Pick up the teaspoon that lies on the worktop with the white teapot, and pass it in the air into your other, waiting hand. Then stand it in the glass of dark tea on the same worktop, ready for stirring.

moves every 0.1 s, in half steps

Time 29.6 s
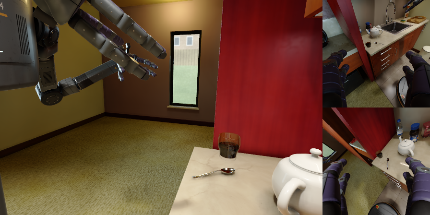C512 R488487347568549555539539417151t522413676i522587676m478587676r478413676e365495252 L474504484554541427417510445151t522588676i522412676m478412676r478588676e355532497

Rt500501500i500499500m500499500r500501500 Lt500499500i500501500m500501500r500499500
R500504500t500509500i500491500m500491500r500509500 L503502495t500491500i500509500m500509500r500491500
R502510500t500512500i500488500m500488500r500512500 L506506489500496502500t500488500i500512500m500512500r500488500
R504520497t500511500i500489500m500489500r500511500 L515510477501492504500t500489500i500511500m500511500r500489500
R506530497t500507499i500490499m500490499r500510499 L524516462501490504500t500493500i500511500m500511500r500489500
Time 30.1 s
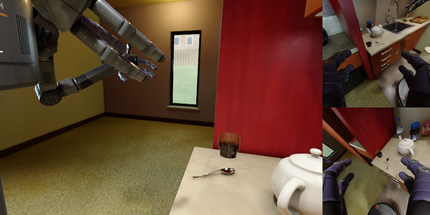C512 R488490347568549555539539417129t522426676i522574676m478574676r478426676e364495252 L477506480556543429419509442130t522574676i522426676m478426676r478574676e354532496

R510542496t500505500i500489500m500489500r500511500 L534522446503486506500t500495500i500511500m500511500r500489500
R513554494t500505500i500489500m500489500r500511500 L542526431503482508500t500495500i500511500m500511500r500489500
R515566494t500507500i500488500m500488500r500512500 L548530421502480510500t500494500i500511500m500511500r500489500
R517576495t500508500i500489500m500489500r500511500e486498502 L552530417502478510500t500493500i500511500m500511500r500489500
R519580495t500508500i500489500m500489500r500511500e494492499 L551528415503480508500t500492500i500511500m500511500r500489500
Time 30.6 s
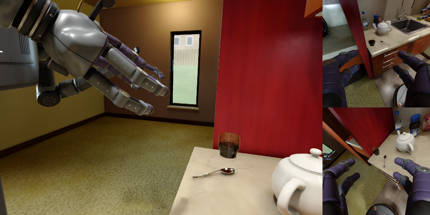C512 R492508346568549555539539417101t522436676i522556676m478556676r478444676e360497254 L490514460564549441430504428102t522565676i522443676m478443676r478557676e355533495

R521580493t500508500i500488500m500488500r500512500e500494498 L551528415503480508500t500491500i500512500m500512500r500488500
R523580490t500509500i500488500m500488500r500512500e507494495 L554528417501480508500t500491500i500512500m500512500r500488500e542508512
R523578492498502500500t500509500i500488500m500488500r500512500 L554526417501480508500t500491500i500512500m500512500r500488500e558512507
R527578492498504502500t500509500i500488500m500488500r500512500 L553526415501480508500t500491500i500512500m500512500r500488500e569514503
R531576489t500510500i500488500m500488500r500512500 L551526415501480508500t500491500i500512500m500512500r500488500e578516496
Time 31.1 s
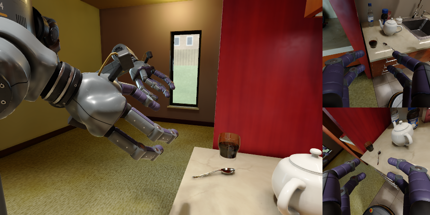C512 R499530344568550553537539416069t522450676i522538676m478538676r478462676e364494251 L505522437569556454445500417070t522550676i522461676m478461676r478539676e369535498

R537570488499506504500t500512500i500488500m500488500r500512500 L553528415503480508500t500489500i500512500m500512500r500488500e586522480
R544562487495512507500t500512500i500487500m500487500r500513500e564480484 L553528415504480510500t500488500i500513500m500513500r500487500e591526461
R545540489493514507500t500512500i500494500m500494500r500506500e567480485 L548526421502482510500t500488500i500511500m500511500r500489500e583526450
R539514490493516507500t500512500i500494500m500494500r500506500e557482489 L542522433501484508500t500487500i500506500m500506500r500494500e569522451
R533496489493518509500t500512500e544498497 L537520441501486506500t500487500i500503500m500503500r500497500e559518448
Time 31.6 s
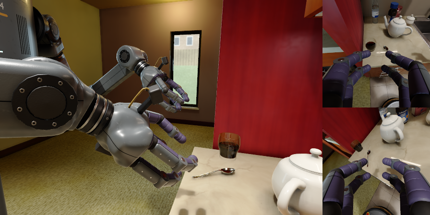C512 R511542340570557543525537410036t522470676i522525676m478525676r478475676e380489248 L519529416571562468460498408035t522530676i522476676m478476676r478524676e391541488

R531484489492520511500t500504499i500491498m500491498r500509498e534532511 L539522437501484508500t500495499i500508498m500508498r500492498e561516440
R531476491490520512500t500501500i500498500m500498500r500502500e530566524 L545528426501482508500t500499500i500501500m500501500r500499500e577504449
R527476494491520509500t500505499i500494498m500494498r500506498e531566528 L547528426501482508500t500495498i500506498m500506498r500494498e585488474
R520480497493516509500t500516495i500482493m500482493r500518493e531542519 L543528437501482508500t500484495i500517493m500517493r500483493e588472494
R514482500493512507500t500503501i500503501m500503501r500497501 L538526445501484508500t500497500i500497500m500497500r500503500e596452515
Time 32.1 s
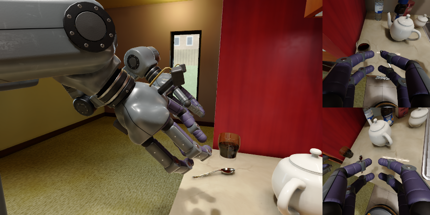C512 R518537337571566526505532405008t522483673i522511672m478511672r478489672e389501252 L530537398571568481476497403008t522517673i522489672m478489672r478511672e412540478

R510484500495512505500t500497502 L535526450501484508500i500492503m500492503e605436522
R508486501497510505500 L535530450502482510500e605432510
R508490499497508505500 L539534449502480510500r500505502e597436489
R508492497497506505500 L541540449502478512500e590438467
R506494497498504502500 L541546451502474514500i500499500m500499500e581444447
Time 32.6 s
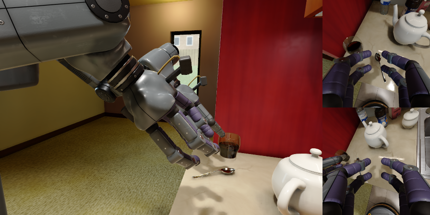C512 R521534337570570518496528404026t522477676i522523676m478523676r478477676e396506256 L541548384566575496497498400025t522523676i522478676m478478676r478523676e440523477

L533544462502474512500e562454446
L521538478502480510500e544466457
L513526490501486508500e526476474
L506516497501492504500e516484487
R500498502 L502508500500496502500e508490497
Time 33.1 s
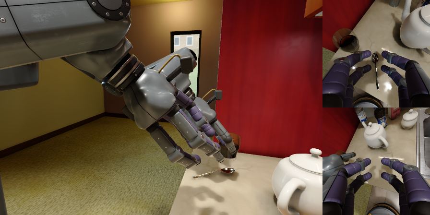C512 R521534337570570518496528404026t522477676i522523676m478523676r478477676e396506256 L546556380560579508512500401026t522523676i522477676m478477676r478523676e451514466

hold
hold
hold
L502506502
L506516501e505492505
L508530501e511484506
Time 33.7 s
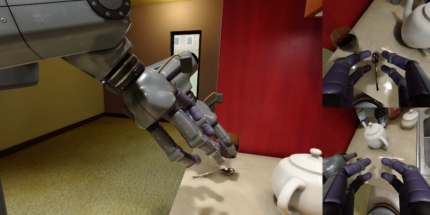C512 R521534337570570518496528404026t522477676i522523676m478523676r478477676e396506256 L547559380560579508513500401026t522523676i522477676m478477676r478523676e452513466

R500500500 L511540502e511482506
L509540503e509482507
L506532501498500500500e511480504
L504524501e509484505
L502516500e507488503
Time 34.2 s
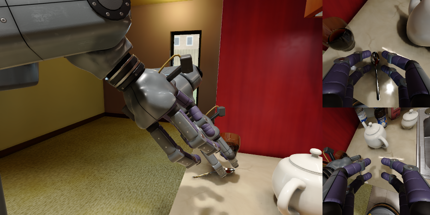C512 R521534337570570518496528404026t522477676i522523676m478523676r478477676e396506256 L549567380560579508513500401026t522523676i522477676m478477676r478523676e455508467

Le504494501
L500500500
L500500500
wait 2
L500502500
Lt500496500i500505500m500505500r500495500e505488503
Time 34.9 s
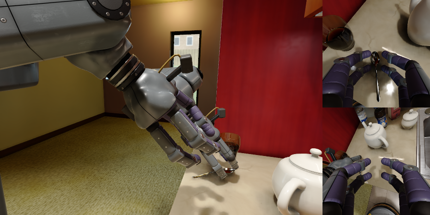C512 R521533337570569518496528404026t522477676i522523676m478523676r478477676e396506256 L549568380560580507513500401026t522522676i522477676m478477676r478523676e456507467

Li500506500
L500504500t500496500i500506500m500506500r500494500
Lt500496501i500506500m500506500r500494500
Lt500496501i500506500m500506500r500494500
Lt500495500i500506500m500506500r500494500
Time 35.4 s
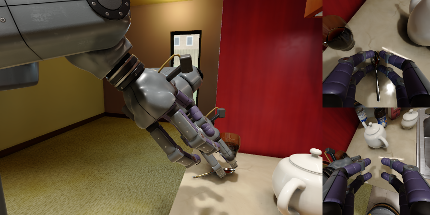C512 R521533337570569518496528404026t522477676i522523676m478523676r478477676e396506256 L549568380560580508513500401011t522516676i522486676m478484676r478515676e456506468

Lt500494500i500506500m500506500r500494500
Lt500494500i500506500m500506500r500494500
L500504500t500494500i500505500m500507500r500494500
Lt500497499i500502499m500504499r500498499
L500504500t500497498i500505497m500507497r500494497
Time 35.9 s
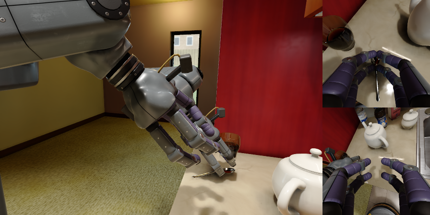C512 R521533337570569518496528404026t522477676i522523676m478523676r478477676e396506256 L549568380560580508513500401000t522509677i522492677m478488677r478510677e456506468

L500502500m500506497e504494501
L500498498e507486503
L500490500e509482505
L500482502e509480505
L500482500e509478505
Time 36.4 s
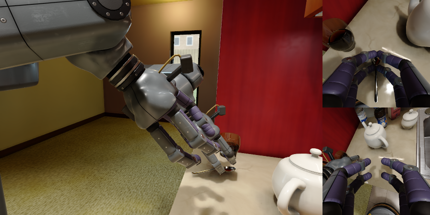C512 R521534337570570518496528404026t522477676i522523676m478523676r478477676e396506256 L549566380560580508513500401000t522509676i522493676m478489677r478509676e458502469

L500484500e509480503
L500490502e505488503
hold
hold
L500492500498498500500
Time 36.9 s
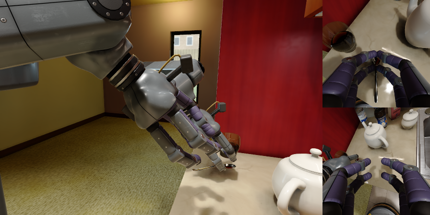C512 R521534337570570518496528404026t522477676i522523676m478523676r478477676e396506256 L549564380560580507513500401000t522509676i522493676m478489677r478509676e459499469

L500484500494496503500t500498499
L500476498487492506500
L499474496481488509500
L499474494478486512500
L498476490474484514500i500503499
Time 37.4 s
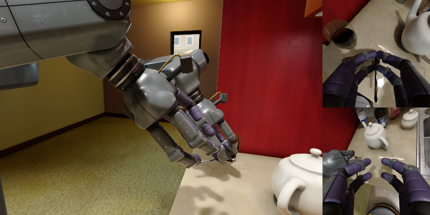C512 R521534337570570518496528404026t522477676i522523676m478523676r478477676e396506256 L548558379553585500524485404000t522509676i522493676m478489677r478509676e459499470

L497480484472482515500
L495484481472482515500
L495486479472484515500
L494490477472484515500
L494492477474482514500
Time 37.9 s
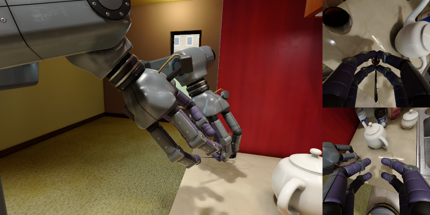C512 R521534337570570518496528404026t522477676i522523676m478523676r478477676e396506256 L547554373543589486541467415000t522509676i522493676m478489677r478509676e458502470

L494494477474482514500
L494498477472482515500
L494498475472482515500
L494498473472484513500
L492500473472484513500
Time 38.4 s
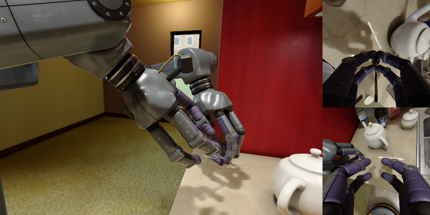C512 R521534337570570518496528404026t522477676i522523676m478523676r478477676e396506256 L545553365533588467561453437000t522509676i522493676m478489677r478509676e455507468

L490502473472482515500
L492502473472482515500
L492504473472482515500
L489504471472484513500
L487504472472484513500
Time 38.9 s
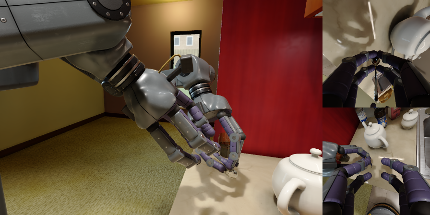C512 R521534337570570518496528404026t522477676i522523676m478523676r478477676e396506256 L542554356529581449577449462000t522509676i522493676m478489677r478509676e451514466

L486504474474482514500
L484502476476484512500
L483502480479488509500
L484502490485492506500e478526501
L489502498490496504500
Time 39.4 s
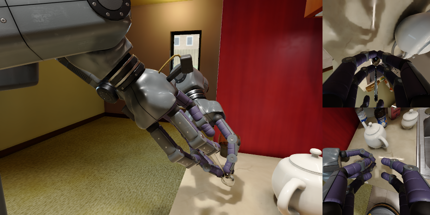C512 R521534337570570518496528404026t522477676i522523676m478523676r478477676e396506256 L538554351528573438585451481000t522509676i522493676m478489677r478509676e445522466

L494502501496498503500
hold
L500500500
hold
hold
L496500501
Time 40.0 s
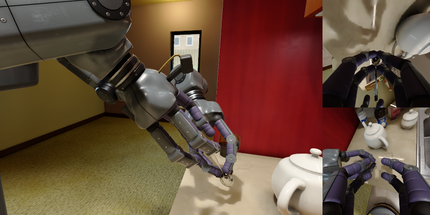C512 R521534337570570518496528404026t522477676i522523676m478523676r478477676e396506256 L537555351528573437586452482000t522509676i522493676m478489677r478509676e444523466

L490500500
L482500499
L476498500
L472498502
L472500502
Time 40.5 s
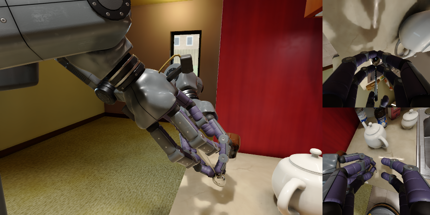C512 R521534337570570518496528404026t522477676i522523676m478523676r478477676e396506256 L532554351528573437586452482000t522509676i522493676m478489677r478509676e442524469

L480500501
L488500500
hold
hold
Rt500505500i500495500m500495500r500505500
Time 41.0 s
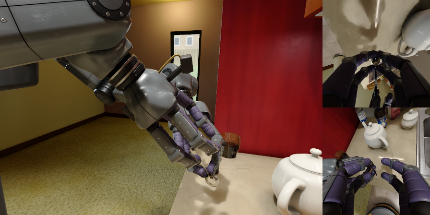C512 R521534337570570518496528404026t522477676i522523676m478523676r478477676e396506256 L529555351528573437586452482000t522509676i522493676m478489677r478509676e441525470

Ri500494500m500494500r500506500
Rt500506500i500494500m500494500r500506500
Rt500505500i500494500m500494500r500506500
Rt500505500i500494500m500494500r500506500
Rt500505500i500494500m500494500r500506500
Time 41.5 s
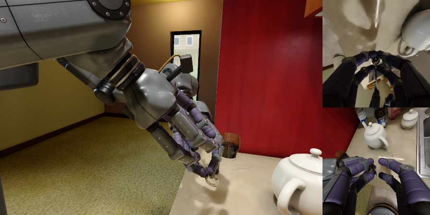C512 R521534337570570518496528404009t522486676i522514676m478514676r478486676e396506256 L529555351528573437586452482000t522509676i522493676m478489677r478509676e441525470

Rt500505500i500494500m500494500r500506500
Rt500505500i500494500m500494500r500506500
Ri500498499m500498499r500502499
Rt500502498i500495497m500494497r500506497
Rt500504497i500493496m500492496r500508496
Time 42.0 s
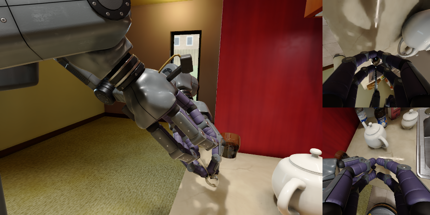C512 R521534337570570518496528404000t522492676i522508676m478509676r478491676e396506256 L529555351528573437586452482000t522509676i522493676m478489677r478509676e441525470

Rm500492496
Rt500501500i500497499m500495498r500505498
Rt500501500 Lt500498499
Lt500501499i500500499m500502498r500498498
Lt500507500i500493500m500497499r500504499
Lt500510501i500488501m500493500r500508500
Lt500508501i500489501m500493500r500509501
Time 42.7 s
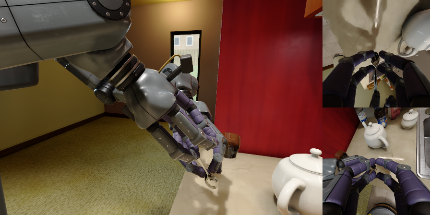C512 R521534337570569518496528404000t522491676i522508675m478509676r478491676e396506256 L529555351528573437586452482013t522517676i522485676m478485676r478515676e441525470

Li500494500
Lt500500499r500502500
hold
L498498502t500504500i500496500m500496500r500504500
L497492507t500505500i500495500m500495500r500505500
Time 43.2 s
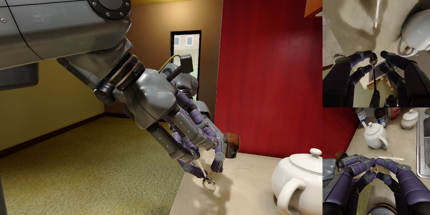C512 R521534337570570518496528404000t522491676i522508675m478509676r478491676e396506256 L529554351528573437586452482022t522521676i522479676m478480676r478520676e441525470

L494484515
L486474528t500502500
L479464544
R501498506498498500500 L469458562
R506496511498496500500 L461460571
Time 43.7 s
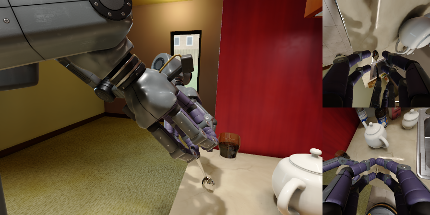C512 R521533338569570518497528404000t522491676i522508675m478509676r478491676e397506256 L523545363528573437586451482028t522524676i522476676m478476676r478523676e438523480

R511490520498492500500 L458466578
R519488529496488499500 L456476580e454496566
R525484541494484499500 L461484571
R530482550494480499500 L467492558
R535480557494476499500 L478496540
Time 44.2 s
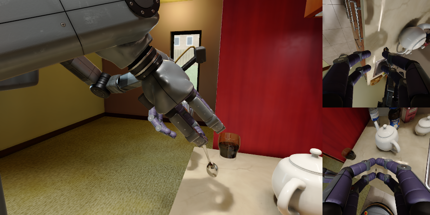C512 R527529349567570525512523403000t522491676i522508675m478509676r478491676e407511262 L512540382528573437586451482028t522524676i522476676m478476676r478523676e426522498

R539476565492472499500 L485498523
R541474566492472499500 L494500511
R541476566493472497500
R541478568493472497500e565510550
R539476569492472499500e565506554
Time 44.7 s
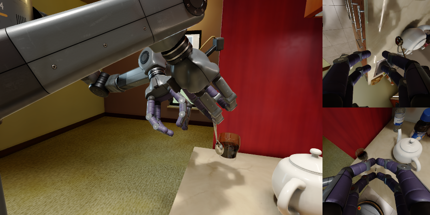C512 R539523368559572536538515409000t522491676i522508675m478509676r478491676e426515274 L511540384528573437586452482028t522524676i522476676m478476676r478523676e423521500

R539476569492472499500e565498554
R539478569493474497500
R539480569493474497500
R539480569494474499500
R536484563494476499500
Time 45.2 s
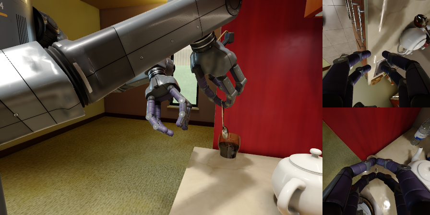C512 R548518386550575544558509419000t522491676i522508675m478509676r478491676e444511290 L511540384528573437586452482028t522524676i522476676m478476676r478523676e423521500

R531488556493478497500
R523492545495482497500
R518496536498488498500
R512500522498492498500
R506502511e504504515
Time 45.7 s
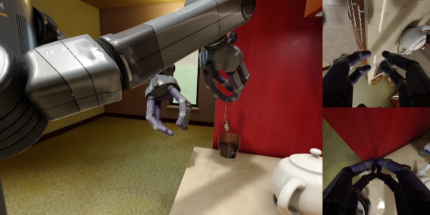C512 R555516398544576548570504429000t522491676i522508675m478509676r478491676e453507300 L511540384528573437586452482028t522524676i522476676m478476676r478523676e423521500

R503504504500498500500
R500502500
hold
hold
hold
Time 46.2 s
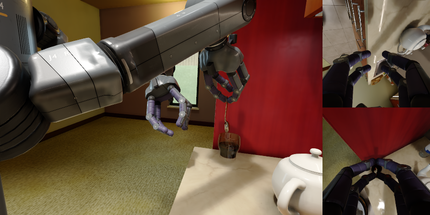C512 R555517398543576548571504430000t522491676i522508675m478509676r478491676e453508302 L511540384528573437586452482028t522524676i522476676m478476676r478523676e423521500

hold
R505502503
R509508507502500500500
R509522507504500497500
R507538505504500497500
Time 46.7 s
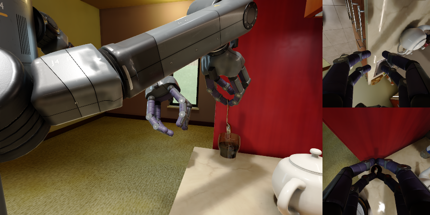C512 R557521400544575549571505430000t522491676i522508675m478509676r478491676e453509303 L511540384528573437586452482028t522524676i522476676m478476676r478523676e423521500

R502552502504500497500
R500558500505500495500
R498556498505500495500
R500546498504500497500
R500534500
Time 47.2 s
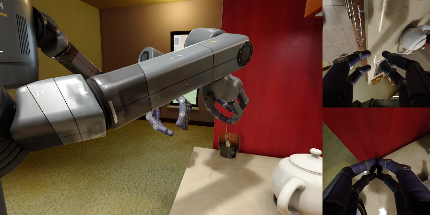C512 R557535400546572552571505430000t522491676i522508675m478509676r478491676e447515301 L511540384528573437586452482028t522524676i522476676m478476676r478523676e423521500

R500524502
R500518502
R500512502e495510507
R500506502
hold
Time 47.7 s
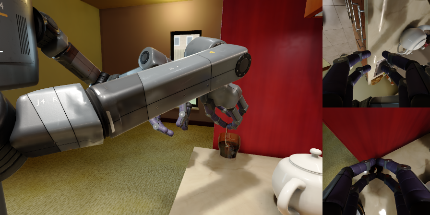C512 R557539400546572552571505430000t522491676i522508675m478509676r478491676e446517302 L511540384528573437586452482028t522524676i522476676m478476676r478523676e423521500

hold
hold
hold
hold
hold
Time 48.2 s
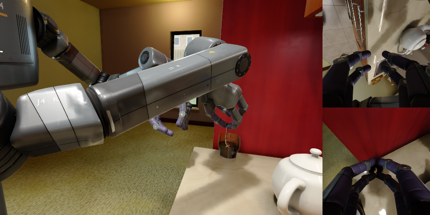C512 R557538400546572552571505430000t522491676i522508675m478509676r478491676e446517302 L511540384528573437586452482028t522524676i522476676m478476676r478523676e423521500

hold
Rt500501499i500498499m500497498r500503498
Rt500496500i500504500m500503499r500497499
Rt500490501i500511501m500509500r500491500
Rt500489501i500512501m500511501r500489501
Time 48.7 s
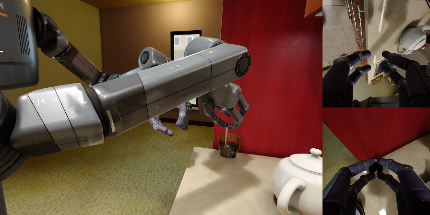C512 R557538400546572552571505430006t522487676i522511675m478512675r478488675e446517302 L511540384528573437586452482028t522524676i522476676m478476676r478523676e423521500

Rt500493500
Rm500504500r500496500
hold
hold
R498496498t500492500i500508500m500508500r500492500
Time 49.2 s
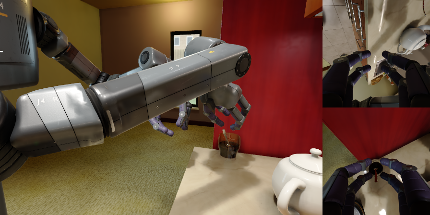C512 R557538400546572552571505430022t522479676i522520676m478520676r478479676e446517302 L511540384528573437586452482028t522524676i522476676m478476676r478523676e423521500

R495490495t500491500i500509500m500509500r500491500
R490480489
R485470484t500497500m500504500
R478458477
R473448468
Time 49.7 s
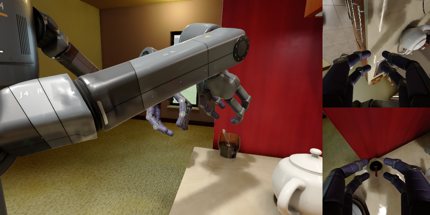C512 R553530396546572552571505430039t522471676i522529676m478529676r478471676e445516298 L511540384528573437586452482028t522524676i522476676m478476676r478523676e423521500

R470440462
R468440463
R468446467
R473456472e491494479
R481470481
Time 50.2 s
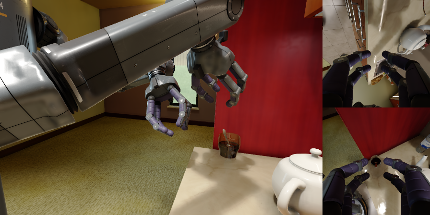C512 R545516386546572552571505430039t522470676i522529676m478530676r478471676e442512288 L511540384528573437586452482028t522524676i522476676m478476676r478523676e423521500

R490482487
R495490493
R498496498
R500498500
hold
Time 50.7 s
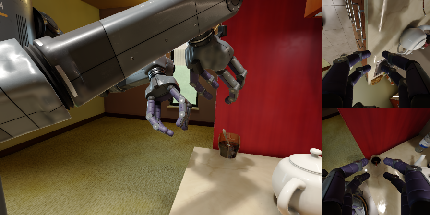C512 R544514385546572552571505430039t522470676i522529676m478530676r478471676e442512287 L511540384528573437586452482028t522524676i522476676m478476676r478523676e423521500

hold
hold
hold
hold
hold
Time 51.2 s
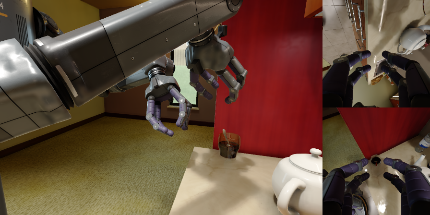C512 R544514385546572552571505430039t522470676i522529676m478530676r478471676e442512287 L511540384528573437586452482028t522524676i522476676m478476676r478523676e423521500

hold
hold
hold
hold
hold
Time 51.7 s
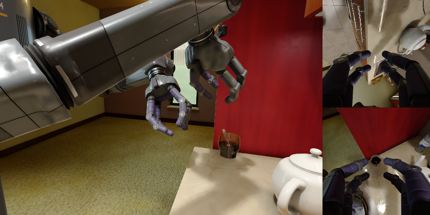C512 R544514385546572552571505430039t522470676i522529676m478530676r478471676e442512287 L511540384528573437586452482028t522524676i522476676m478476676r478523676e423521500

hold
hold
hold
hold
hold
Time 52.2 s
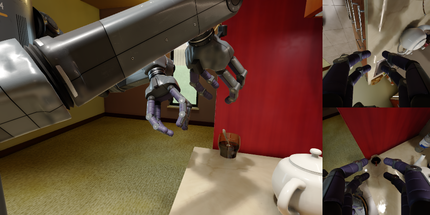C512 R544514385546572552571505430039t522470676i522529676m478530676r478471676e442512287 L511540384528573437586452482028t522524676i522476676m478476676r478523676e423521500

done
